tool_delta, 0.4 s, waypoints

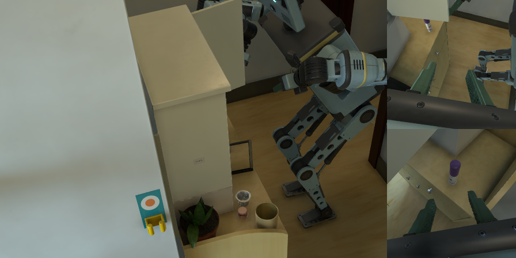R 10 1244 1654, -43 73 -53, -88 -22 42, 58. L 206 1119 1405, -39 73 57, 90 17 41, 54. Camera 1364, -7 67 74, 99 10 0

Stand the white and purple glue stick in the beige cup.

R495502535495512537500 L483491514502513473500
